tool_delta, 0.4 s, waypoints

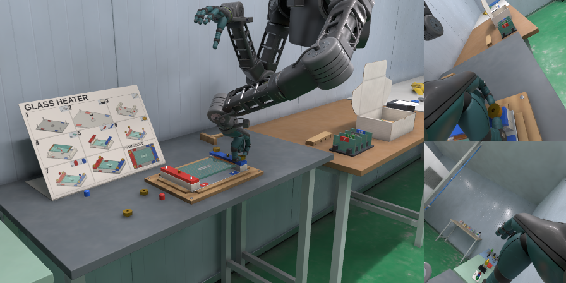R -8 97 1417, -32 70 -64, -30 -71 -63, 96, tips 15 -12 123, 21 106 124, 4 106 125, -13 107 122. L 92 497 1311, 2 100 -1, -48 0 -87, 14, tips 18 -27 107, 18 -67 108, 6 -44 70, -10 -41 62. Base. Camera 546, 0 31 95, 100 0 0

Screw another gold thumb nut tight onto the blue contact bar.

R500500500 L500503500501499407499t500500500i499500500m500501504r500501503 B500500500
